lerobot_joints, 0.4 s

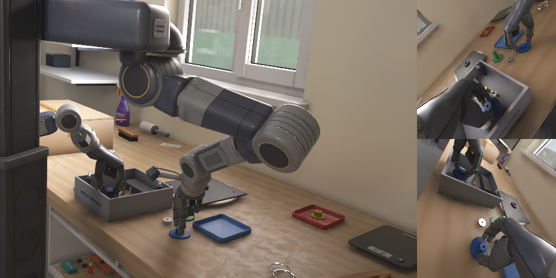R joints 99 75 -143 127 16 -29 38, 289 -221 27, 0 0 -100, 88 47 0, 32, tips 15 23 125, 24 70 125, 6 71 126, -10 40 66, -21 39 59. L joints 67 30 -110 119 25 -69 7, 344 27 57, 0 0 -100, -67 74 0, 15, tips 16 -34 125, 23 -67 125, 6 -60 125, -10 -43 56, -22 -42 51. Torso joints 551. Base. Camera -739 -602 523, 93 29 -23, 32 -94 9
{"right_j1.pos": 99.2, "right_j2.pos": 75.0, "right_j3.pos": -143.1, "right_j4.pos": 126.8, "right_j5.pos": 15.7, "right_j6.pos": -29.3, "right_j7.pos": 38.4, "right_grip.pos": 34, "right_thumb_x.pos": 15.2, "right_thumb_y.pos": 23.2, "right_thumb_z.pos": 124.6, "right_index_x.pos": 23.5, "right_index_y.pos": 70.1, "right_index_z.pos": 125.4, "right_middle_x.pos": 6.3, "right_middle_y.pos": 70.7, "right_middle_z.pos": 125.6, "right_ring_x.pos": -10.1, "right_ring_y.pos": 39.8, "right_ring_z.pos": 66.5, "right_little_x.pos": -21.2, "right_little_y.pos": 39.4, "right_little_z.pos": 59.4, "left_j1.pos": 67.2, "left_j2.pos": 29.5, "left_j3.pos": -110.4, "left_j4.pos": 119.4, "left_j5.pos": 24.5, "left_j6.pos": -69.2, "left_j7.pos": 7.0, "left_grip.pos": 15, "left_thumb_x.pos": 15.6, "left_thumb_y.pos": -34.0, "left_thumb_z.pos": 124.5, "left_index_x.pos": 23.2, "left_index_y.pos": -67.4, "left_index_z.pos": 124.7, "left_middle_x.pos": 5.9, "left_middle_y.pos": -60.3, "left_middle_z.pos": 125.2, "left_ring_x.pos": -9.8, "left_ring_y.pos": -42.6, "left_ring_z.pos": 56.3, "left_little_x.pos": -21.7, "left_little_y.pos": -41.7, "left_little_z.pos": 51.1, "t1.pos": 551.5, "forward.pos": 0.0, "left.pos": 0.0, "turn_left.pos": 0.0}

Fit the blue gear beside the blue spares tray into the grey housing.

{"right_j1.pos": 99.5, "right_j2.pos": 73.9, "right_j3.pos": -143.8, "right_j4.pos": 125.8, "right_j5.pos": 14.8, "right_j6.pos": -29.0, "right_j7.pos": 38.2, "right_grip.pos": 34, "right_thumb_x.pos": 15.1, "right_thumb_y.pos": 23.3, "right_thumb_z.pos": 124.6, "right_index_x.pos": 23.6, "right_index_y.pos": 70.2, "right_index_z.pos": 125.3, "right_middle_x.pos": 6.3, "right_middle_y.pos": 70.8, "right_middle_z.pos": 125.7, "right_ring_x.pos": -10.2, "right_ring_y.pos": 39.8, "right_ring_z.pos": 66.5, "right_little_x.pos": -21.5, "right_little_y.pos": 39.4, "right_little_z.pos": 58.7, "left_j1.pos": 68.2, "left_j2.pos": 29.8, "left_j3.pos": -112.1, "left_j4.pos": 118.5, "left_j5.pos": 24.2, "left_j6.pos": -67.5, "left_j7.pos": 7.0, "left_grip.pos": 0, "left_thumb_x.pos": 15.0, "left_thumb_y.pos": -40.2, "left_thumb_z.pos": 123.1, "left_index_x.pos": 23.2, "left_index_y.pos": -67.5, "left_index_z.pos": 124.7, "left_middle_x.pos": 5.8, "left_middle_y.pos": -54.2, "left_middle_z.pos": 122.8, "left_ring_x.pos": -10.0, "left_ring_y.pos": -42.1, "left_ring_z.pos": 55.9, "left_little_x.pos": -21.2, "left_little_y.pos": -41.5, "left_little_z.pos": 51.3, "t1.pos": 551.5, "forward.pos": 0.2, "left.pos": 0.0, "turn_left.pos": 0.0}
